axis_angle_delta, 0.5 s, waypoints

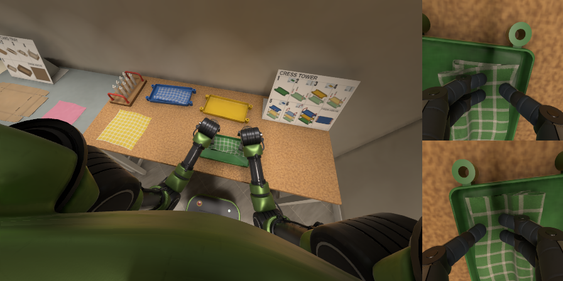R 481 -84 36, 0 0 -100, -100 3 0, 15, tips 0 -17 146, 12 16 147, -12 16 147. L 483 98 36, 0 0 -100, 100 2 0, 15, tips 0 17 146, 12 -16 147, -12 -15 146. Base. Camera 95 14 775, 45 10 -89, 22 -97 0

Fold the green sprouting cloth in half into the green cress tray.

right position: -0.2 0.0 -1.1; rotation: 0.56 -0.78 -0.27 0.1; gripper: 1.7; thumb: 0.0 -0.1 0.0; index: 0.0 0.0 0.0; middle: 0.0 0.1 0.0
left position: -0.2 0.0 -1.1; gripper: 1.7; thumb: 0.0 0.1 0.0; index: 0.0 -0.1 0.0; middle: 0.0 -0.1 0.0
base: 0.0 0.0 0.0
